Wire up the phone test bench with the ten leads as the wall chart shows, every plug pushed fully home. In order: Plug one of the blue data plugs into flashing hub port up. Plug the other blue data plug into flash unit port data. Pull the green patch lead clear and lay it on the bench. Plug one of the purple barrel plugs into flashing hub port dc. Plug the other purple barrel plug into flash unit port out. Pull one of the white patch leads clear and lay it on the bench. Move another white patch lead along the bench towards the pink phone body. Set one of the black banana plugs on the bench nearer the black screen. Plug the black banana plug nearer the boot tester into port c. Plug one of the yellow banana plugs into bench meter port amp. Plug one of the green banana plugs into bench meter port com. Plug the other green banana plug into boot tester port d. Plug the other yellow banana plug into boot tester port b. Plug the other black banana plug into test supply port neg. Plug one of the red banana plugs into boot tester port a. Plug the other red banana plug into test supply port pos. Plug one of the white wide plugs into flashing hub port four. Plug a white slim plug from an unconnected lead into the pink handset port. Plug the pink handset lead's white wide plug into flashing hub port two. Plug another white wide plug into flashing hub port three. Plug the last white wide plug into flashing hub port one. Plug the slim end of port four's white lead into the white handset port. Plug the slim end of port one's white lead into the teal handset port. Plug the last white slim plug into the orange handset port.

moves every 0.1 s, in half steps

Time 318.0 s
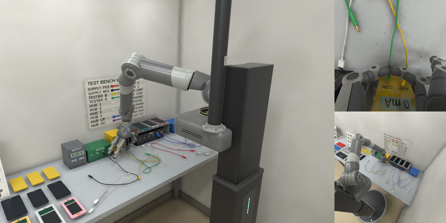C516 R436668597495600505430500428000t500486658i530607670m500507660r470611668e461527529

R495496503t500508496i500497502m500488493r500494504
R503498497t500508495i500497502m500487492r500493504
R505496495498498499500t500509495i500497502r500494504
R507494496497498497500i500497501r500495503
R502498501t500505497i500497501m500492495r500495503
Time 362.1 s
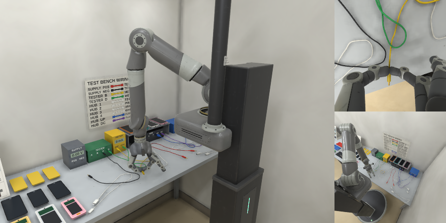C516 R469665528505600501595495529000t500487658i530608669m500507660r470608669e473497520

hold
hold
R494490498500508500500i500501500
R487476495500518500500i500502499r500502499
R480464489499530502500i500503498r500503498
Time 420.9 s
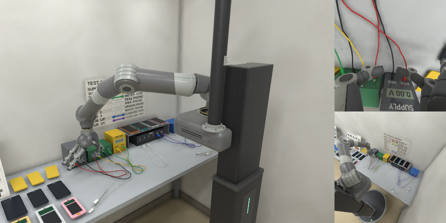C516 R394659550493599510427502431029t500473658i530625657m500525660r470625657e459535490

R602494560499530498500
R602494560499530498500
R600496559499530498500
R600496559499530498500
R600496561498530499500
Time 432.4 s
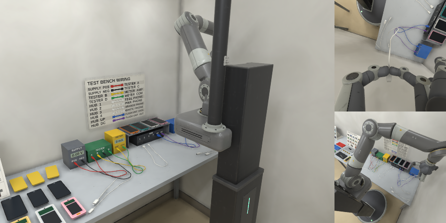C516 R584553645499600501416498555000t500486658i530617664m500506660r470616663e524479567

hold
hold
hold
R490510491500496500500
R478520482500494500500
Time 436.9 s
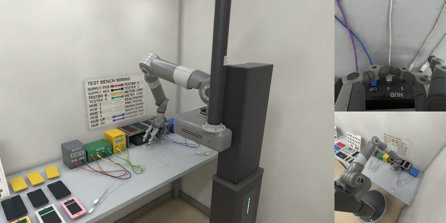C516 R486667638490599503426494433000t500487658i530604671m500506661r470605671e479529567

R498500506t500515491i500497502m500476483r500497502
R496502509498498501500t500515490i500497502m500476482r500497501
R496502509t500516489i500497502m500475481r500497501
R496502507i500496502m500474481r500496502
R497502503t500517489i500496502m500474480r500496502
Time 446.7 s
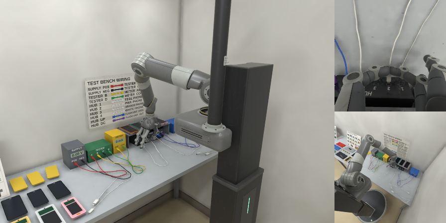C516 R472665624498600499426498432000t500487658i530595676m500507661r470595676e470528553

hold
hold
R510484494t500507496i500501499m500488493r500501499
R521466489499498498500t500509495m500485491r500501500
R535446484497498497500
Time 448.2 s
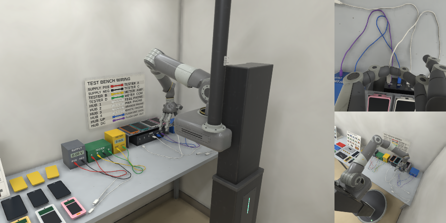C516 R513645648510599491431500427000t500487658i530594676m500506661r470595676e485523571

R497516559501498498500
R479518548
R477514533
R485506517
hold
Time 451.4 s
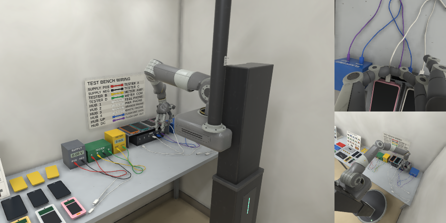C516 R504649662522598498436512424000t500487658i530595676m500506661r470595676e484538575

R488498507503494505500
R486496507503494505500
R483496508
R481496510503498503500
R479498511
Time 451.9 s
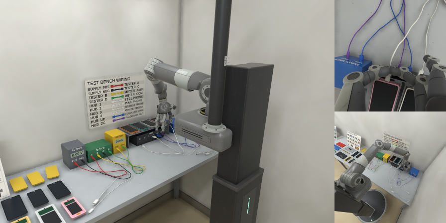C516 R504649662519598500438512422000t500487659i530595676m500506661r470595676e484536574

R479498511
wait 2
R476496512
R474496514
R473496516
R471496515
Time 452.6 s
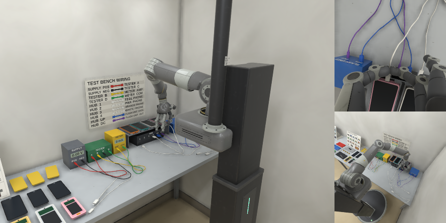C516 R503648662519598500438512422000t500487659i530595676m500507661r470595676e484536575

hold
hold
R482496506
R491496496t500504495i500507497m500492493r500508496
R493498494t500494499i500517491m500507497r500517491
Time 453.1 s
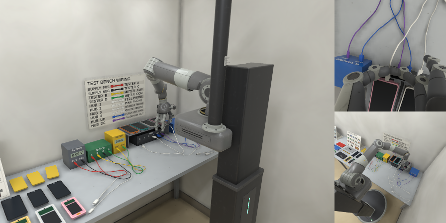C516 R503648662518598501438512423000t500487659i530595676m500506661r470595676e483535573

Rt500487500i500526483m500517499r500523487
R497498497t500486501i500521485m500519501r500517489
R501496496t500489500i500513490m500512502r500514489
R507486489t500495499
R503474480t500499499
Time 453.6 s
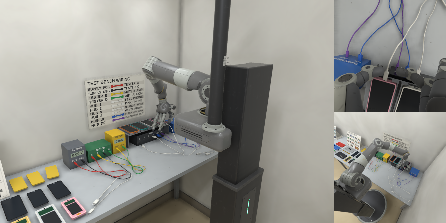C516 R502647660518598501439512422027t500473658i530624658m500524660r470622660e482533572

R487470464499504502500
R467476446499506504500
R445498432498510506500
R429518424497516510500
R423536422497518512500
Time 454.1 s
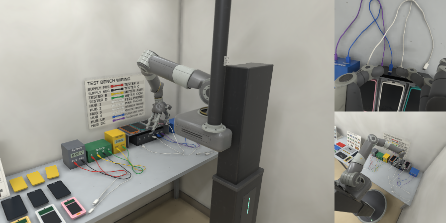C516 R491644644512599500432508427028t500473658i530625657m500524660r470625657e476525560

R426546425499518512500
R426552425499516512500
R428554428501516513500
R435550433501516511500
R443544442500514508500
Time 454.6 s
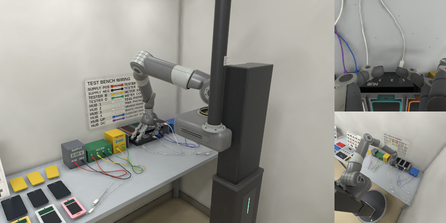C516 R471658624502600499420501440028t500473658i530625657m500524660r470625657e469526549

R460532456500508506500
R474520473501504504500
R487510486
R497502497
hold
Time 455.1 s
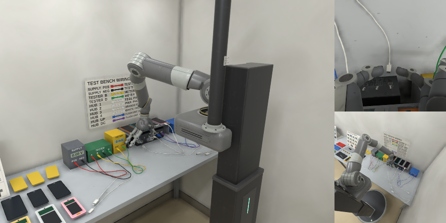C516 R464663617499600499418499443028t500473658i530625657m500524660r470625657e467527545

hold
R500512500t500505500m500496500
R499526502t500502500m500497499r500499501
R499538504t500504499i500497503m500495498r500495505
R499546502500498500500t500499500i500500499m500499500r500500499
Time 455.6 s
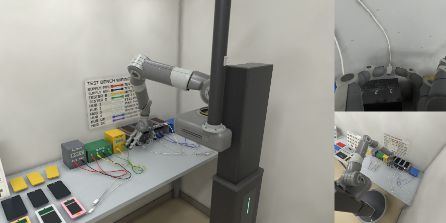C516 R464668618499600499418498443022t500475657i530624658m500521659r470623658e466531547

R500540500t500501499i500499500m500497499r500499501
R500528500t500502501i500502498m500500501r500503497
R500514500t500501500i500501499m500499500r500501499
Rt500503499i500497503m500496499r500496503
R500500500t500501500i500501500m500499500r500501499
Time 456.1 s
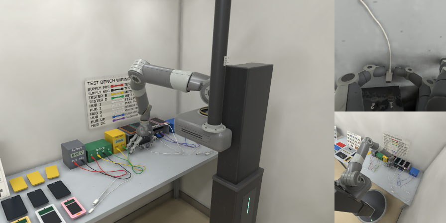C516 R464675618499600499418498443019t500477657i530624657m500519659r470623658e466536549

Rm500501501
Rt500503501m500497501
Rt500504501m500496501
Rt500505500m500495500
Rt500504500m500495500
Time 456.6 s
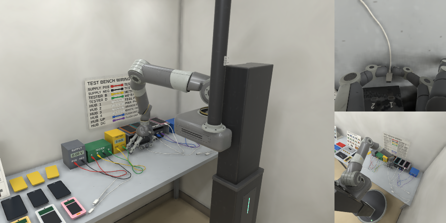C516 R464675618499600499418498443009t500482658i530625657m500514660r470624657e466536549

Rt500504500m500495500
Rt500504500m500495500
Rt500504500m500495500
Rt500504500
Rt500504500
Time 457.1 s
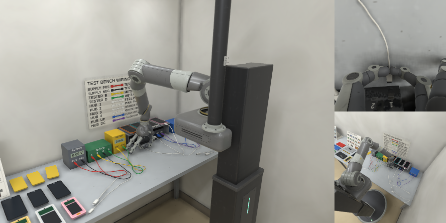C516 R464675618499600499418498443000t500486658i530625657m500508660r470624657e466536549

Rt500500499m500498499
Rt500502498i500497502m500495497r500498502
Ri500494505m500494497r500494505
Ri500493506r500493506
Rt500503499i500492506r500492506
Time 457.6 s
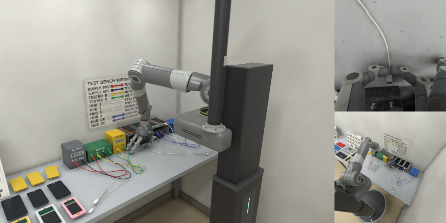C516 R464675618498600499418498443000t500487658i530619662m500507660r470619662e466536549

R500502500t500502499i500492506r500492506
Ri500492506r500492506
Ri500492505r500492505
Rt500503499i500492505r500492505
R504502501i500492505r500492505
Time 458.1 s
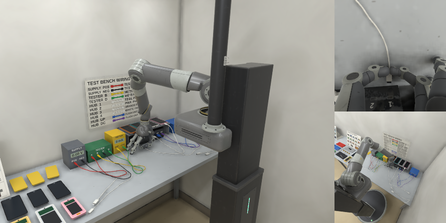C516 R464675617497600499418497442000t500486658i530613666m500507660r470613666e467536549

R504496501i500492505
R504490501i500493504
R502482501501500498500i500496503m500494497
R500474500t500503498
R500468500t500504498i500497502m500493496r500497502
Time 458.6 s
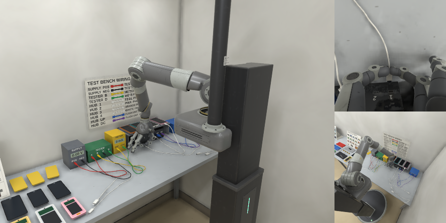C516 R464670618498600499418497443000t500487658i530607670m500507661r470606670e467533548

R500466500i500495503m500492495r500495503
R500472500t500505497i500494503r500493504
R500480500i500494503r500493504
R500490500i500494503r500494503
Ri500495502r500495502
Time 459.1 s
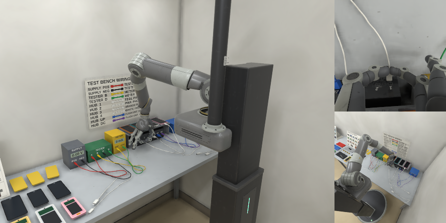C516 R464664618498600499418498443000t500487658i530598675m500507660r470597675e467528546

Ri500496502
hold
R502500501t500506497i500500501m500490494r500501500
R511502507503492503500t500508495i500502499m500486491r500502499
R520504511506486508500t500509495r500502499
R528504518508486510500m500485491
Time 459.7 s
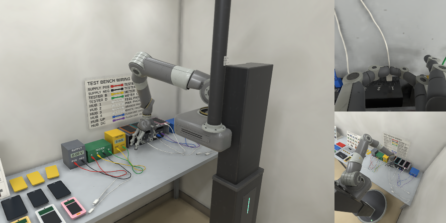C516 R467665619494600502422497437000t500487658i530597675m500507660r470597675e468527548

R531506523506486508500m500484490
R526510525503492505500t500510494i500499500m500483489r500499500
R516510527501498502500i500498501r500498501
R508506517
hold
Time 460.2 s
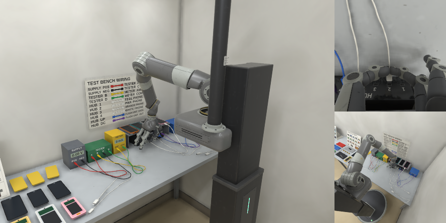C516 R472667625491600504426496433000t500487658i530596676m500507661r470595676e471527554

hold
Ri500499500
Rr500499500
R498500501501500498500
R495500505503500497500
R492500508505500497500m500484490
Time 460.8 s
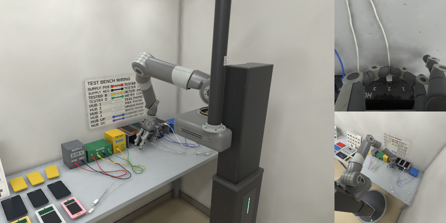C516 R471667626492600505426497433000t500487658i530594676m500507661r470594676e471528554

R494502509
R497502505
R499500504
R499500502
R499500502
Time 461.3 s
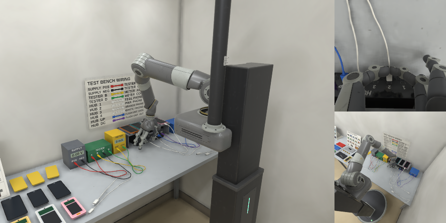C516 R470667627493600506426499433000t500487658i530594676m500506661r470594676e470529553

Rm500485490
hold
hold
R500500500498500499500
hold
R499502502
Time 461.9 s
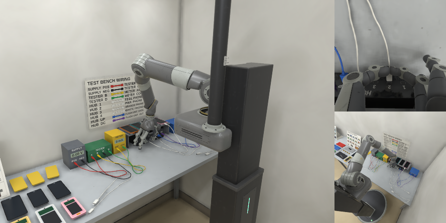C516 R470667627493600505426498433000t500487658i530594676m500507661r470594676e470529554

R498502501
R496500501
R495498503
R492496506
R488494507
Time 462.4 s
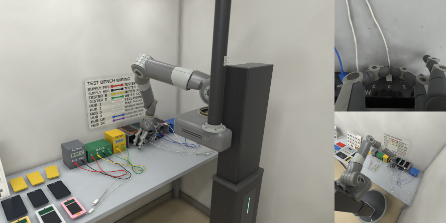C516 R469668628493600505426498433000t500487658i530594676m500507661r470594676e470530554

R490494506
hold
hold
R489498510502492501500
R486498513503482503500
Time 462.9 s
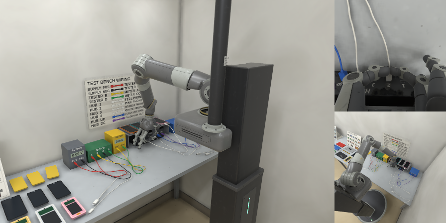C516 R469667628494600505426498432000t500487658i530594676m500507661r470594676e470530554

R484496514505480505500
R481492516505482505500
R479492515503488503500
R475492518
R470492521
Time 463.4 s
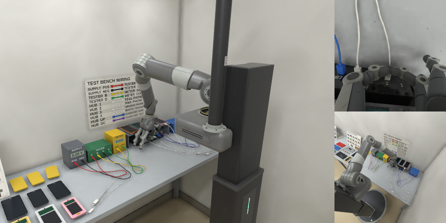C516 R468667629491599505436499423000t500487659i530594676m500507661r470594676e471530555

R467492523
hold
R467492523
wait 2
R465492524
R464492526
R462492527
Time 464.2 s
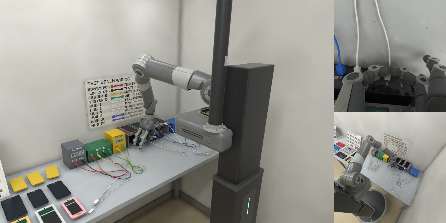C516 R468667629492599505435499424000t500487659i530594676m500507661r470594676e471530555

R461492529
hold
hold
R477492510t500508495i500503499m500487492r500503499
R491492496t500499498i500513493m500499496r500515493e497488489
R494494492t500490499i500524486m500513499r500518490
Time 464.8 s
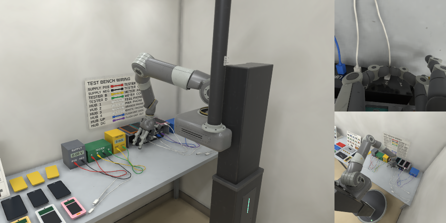C516 R468666628490599507436499423000t500484659i530603672m500506659r470604672e470528554

R495494495t500487500i500521487m500518500r500521487
R499496498t500488500i500515489r500516489
R505496497t500493500i500509493r500512491
R511488490500498500500t500498499
R522476485500496500500
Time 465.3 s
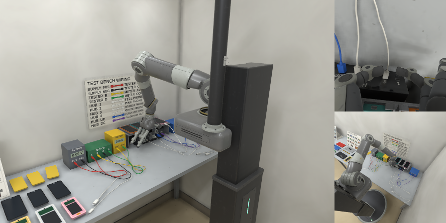C516 R469664626490599506437499422028t500473658i530624657m500524660r470623658e470526553

R545470479498490499500
R569468474499480498500r500502498
R588476471499470498500
R598486472497462497500
R604492475497460497500e521484524
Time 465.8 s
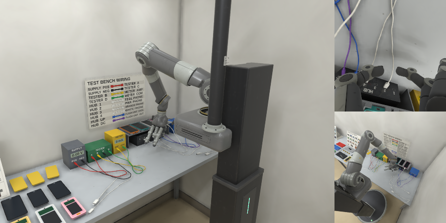C516 R491658619491600503460499408028t500473658i530625657m500524660r470623659e476515554

R605494478497460495500
R604496475497458495500
R604498475499458496500
R604500475499460496500
R604500475499460496500
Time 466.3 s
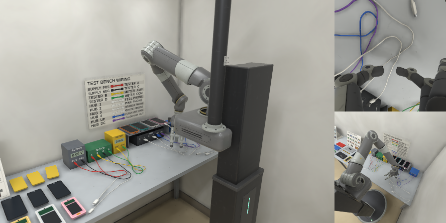C516 R520657612494600499498498400028t500473658i530625657m500524660r470623659e482513562

R604498475499460496500e517510529
R604500475499460496500e517518531
R604502475499458496500e522522537
R604504475501458496500e520526536
R604510475501460496500
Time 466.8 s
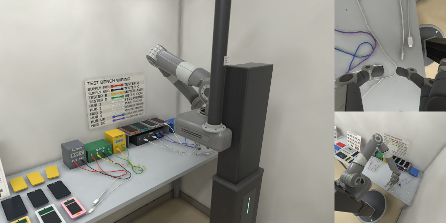C516 R550657605498600497538498407028t500473658i530625657m500524660r470623659e488518572

R600516474501460496500
R591518476501464496500
R580520479501470496500
R560516484501480498500
R540512490501490498500
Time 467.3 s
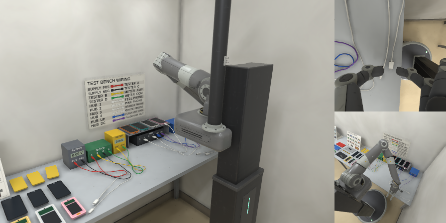C516 R570662599501600498561498421028t500473658i530625657m500524660r470623659e496529584

R520506495
hold
hold
R499512502500500500500t500504500m500495500r500502498
R499526502t500502500m500497499r500501499
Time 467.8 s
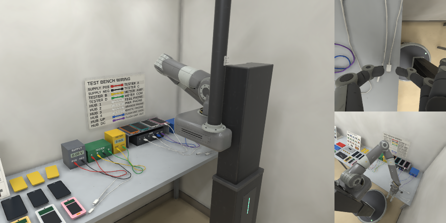C516 R573665599501600498562498422024t500474658i530625657m500522660r470622659e498531585

R498540499502498501500t500503499i500497503m500495498r500499501e502536509
R498548499t500499500i500500499m500499500r500503498e500544508
R500542500t500501499i500499500m500497499r500502498
R500530500t500502501i500502498m500500501r500503497
R500516500t500501500i500501499m500499500r500502498
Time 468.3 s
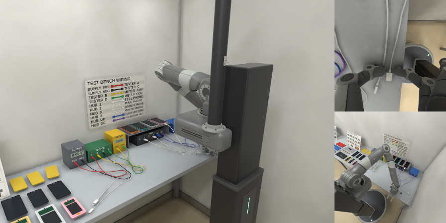C516 R572675599501600499563499422019t500476657i530624657m500519660r470622660e498540587

Rt500503499i500497503m500496498r500500499
Rt500500501i500500501m500499500r500503497
Rt500502500i500497503m500497499r500501499
Rt500500501i500502499m500501501r500505495
Rt500502502m500503501
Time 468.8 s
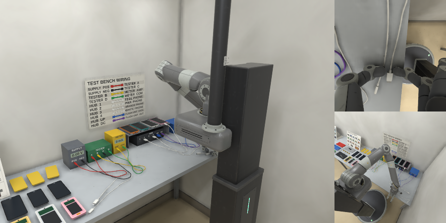C516 R572675599501600499563499422017t500477656i530624658m500517659r470619662e499540588

R502502494t500499502i500502498m500498502
Rm500496501
R502504494t500499501
Rm500495500
Rm500495500r500506495
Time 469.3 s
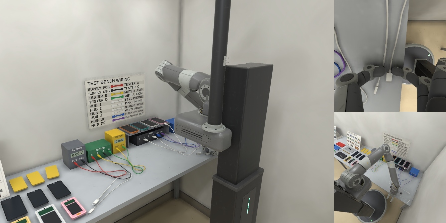C516 R572675599501600499563499422014t500476657i530622660m500513660r470619662e499540588

Rm500495500
Rm500495500
Rm500495500
Rm500495500
Rt500502500m500499499
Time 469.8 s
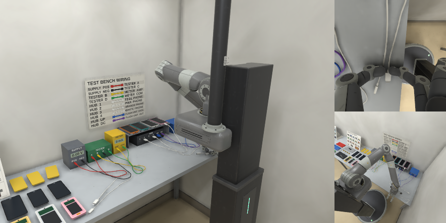C516 R572675599501600499563499422006t500476657i530622660m500505660r470625657e499540588

Rt500505500i500501499m500496498r500498501
Rt500507499i500497502m500494496r500494505
Rt500507499i500493506m500493496r500493506
Rt500502501i500505495m500501501r500503498
Rt500502500i500507494m500499500r500502498
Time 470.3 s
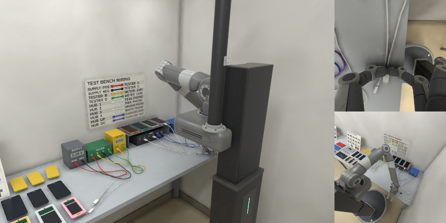C516 R572675599501600499563499422000t500480657i530619662m500502658r470621660e499540588

Rt500504499i500502498m500496498r500498502
Rt500505499i500492506m500494497r500492506
Ri500492506m500494497
Rt500505499i500492506r500491507
Ri500492505m500494497r500497502
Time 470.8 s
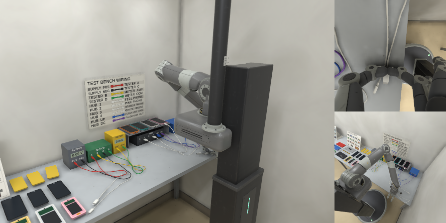C516 R572675599501600499563499422000t500481657i530613666m500501659r470610669e498540588

Ri500492505r500499501
Rt500505499i500492505
Ri500492505r500498501
R501498496t500506499i500492505r500499501
R501490496i500494503r500498501
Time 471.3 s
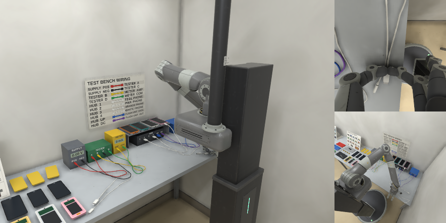C516 R572675599501600499563499422000t500482657i530601674m500501659r470607671e498540587

R502480499r500498501
R500472500
R500468500i500498501r500497502
R500468500i500497501r500496502
R500474500
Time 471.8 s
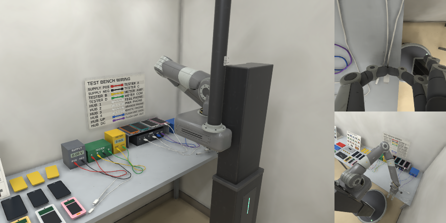C516 R572667598501600499563498422000t500483658i530596676m500502660r470603673e498534586

R500480500
Rr500498501
hold
R500500500r500497501
hold
R500496500t500506497i500501499m500491494
